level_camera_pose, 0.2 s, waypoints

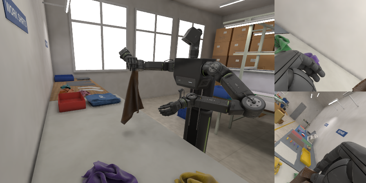R -20 71 853, 17 87 -47, 30 -50 -81, 0, tips 16 37 103, 17 49 106, 3 45 104, -10 41 103, -24 43 92. L 153 290 766, -89 33 32, 34 0 94, 33, tips 13 -17 105, 18 -63 106, 3 -62 105, -11 -64 102, -24 -65 92. Base. Camera 514, 1 24 97, 100 -3 0
R495518463517587453530450419000t500500500i500500500m500500500r500500500l500500500 L538573441411533532534500594033t500500500i500500500m500500500r500500500l500500500 B500500500

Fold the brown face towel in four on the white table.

R496518463522587455539450423000t499515493i500485494m501497499 L538572441412534532534501594034t500501500i500500499r500501500
